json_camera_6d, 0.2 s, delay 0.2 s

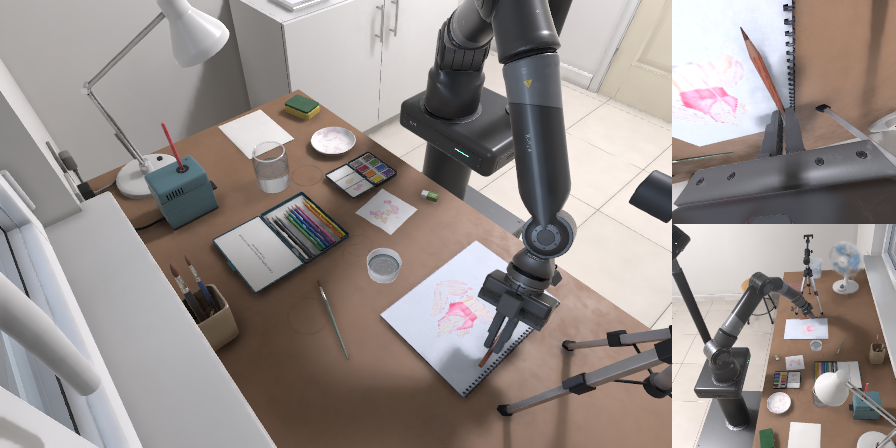R 283 213 755, -25 90 37, 73 43 -53, 7. Camera 754, -3 -67 -74
{"arm": {"position": [0.283, 0.213, 0.755], "rotation": [0.635, -0.133, 0.761, 0.730, 0.426, -0.535], "gripper": 0.007}}

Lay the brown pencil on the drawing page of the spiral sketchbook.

{"arm": {"position": [0.262, 0.196, 0.789], "rotation": [0.635, -0.136, 0.760, 0.730, 0.429, -0.533], "gripper": 0.000}}
